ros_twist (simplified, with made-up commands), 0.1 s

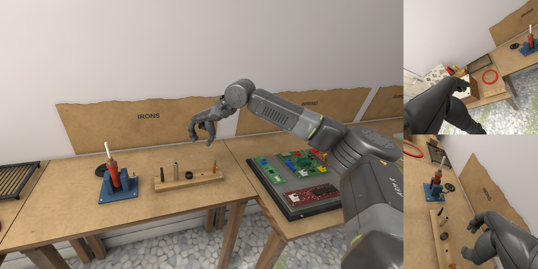R 569 -333 190, 1 0 -100, 90 44 1, 38, tips 15 20 124, 23 74 125, 6 74 125, -10 40 66, -21 39 60. L 356 430 392, 0 0 -100, -100 0 0, 96, tips 15 12 123, 21 -106 124, 4 -106 125, -13 -107 122, -28 -104 102. Base. Head -31 28. Camera 121 -46 558, 71 -45 -54, -51 -86 5

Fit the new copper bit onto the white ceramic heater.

right_twist: {linear: {x: -0.037, y: -0.138, z: -0.161}, angular: {x: 0.00, y: 0.00, z: 0.00}}
right_gripper: {position: 0.039}
right_thumb: {thumb_x: 0.000, thumb_y: 0.000, thumb_z: 0.000}
right_index: {index_x: 0.000, index_y: 0.000, index_z: 0.000}
right_middle: {middle_x: 0.000, middle_y: 0.000, middle_z: 0.000}
right_ring: {ring_x: 0.000, ring_y: 0.000, ring_z: 0.000}
right_little: {little_x: 0.000, little_y: 0.000, little_z: 0.000}
left_twist: {linear: {x: -0.004, y: -0.004, z: 0.002}, angular: {x: 0.00, y: 0.00, z: 0.00}}
left_gripper: {position: 0.096}
left_thumb: {thumb_x: 0.000, thumb_y: 0.000, thumb_z: 0.000}
left_index: {index_x: 0.000, index_y: 0.000, index_z: 0.000}
left_middle: {middle_x: 0.000, middle_y: 0.000, middle_z: 0.000}
left_ring: {ring_x: 0.000, ring_y: 0.000, ring_z: 0.000}
left_little: {little_x: 0.000, little_y: 0.000, little_z: 0.000}
cmd_vel: {linear: {x: 0.000, y: 0.000}, angular: {z: 0.00}}
head: {pan: 0.00, tilt: 0.00}
